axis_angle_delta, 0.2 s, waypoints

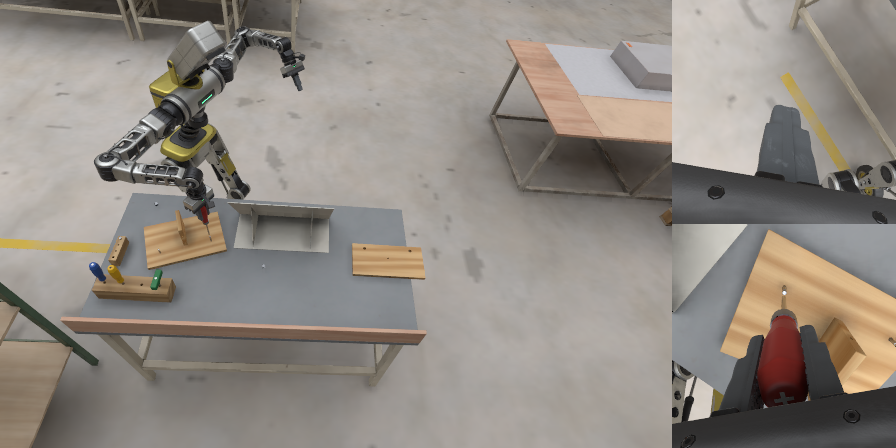R 353 -427 201, 1 -1 -100, -12 -99 0, 27. L 367 397 310, 54 -20 -82, -34 -94 0, 0. Base. Camera 1105 -1133 1437, -17 58 -79, 91 39 10

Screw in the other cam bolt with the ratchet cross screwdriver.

right position: 0.4 -0.1 -0.5; rotation: 0.00 0.03 1.00 12.5; gripper: 0.0
left position: 0.0 0.0 0.0; gripper: 0.0
base: 0.0 0.0 0.0
